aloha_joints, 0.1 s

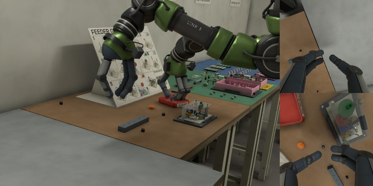R joints -45 2 94 -37 -79 -112, 432 36 61, 1 0 -100, -93 36 -1, 20, tips 0 -19 130, 12 18 131, -12 18 130. L joints 17 -5 117 -30 -84 -134, 431 383 149, 0 0 -100, 39 92 0, 14, tips 0 16 146, 12 -15 147, -12 -15 146. Torso joints 697. Base. Camera -87 1169 391, 48 -84 -25, -86 -51 9
[0.289, -0.093, 2.040, -0.523, -1.467, -2.337, 0.11, 0.000, 0.016, 0.146, 0.012, -0.015, 0.147, -0.012, -0.015, 0.146, -0.783, 0.043, 1.632, -0.649, -1.380, -1.958, 0.16, 0.000, -0.019, 0.130, 0.012, 0.018, 0.131, -0.012, 0.018, 0.130, 0.697, 0.000, 0.000, 0.000]

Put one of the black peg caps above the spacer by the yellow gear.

[0.290, -0.093, 2.040, -0.522, -1.467, -2.337, 0.12, 0.000, 0.016, 0.146, 0.012, -0.015, 0.147, -0.012, -0.014, 0.146, -0.779, 0.079, 1.562, -0.674, -1.389, -1.894, 0.16, 0.000, -0.019, 0.130, 0.012, 0.018, 0.130, -0.012, 0.018, 0.130, 0.697, 0.000, 0.000, 0.000]
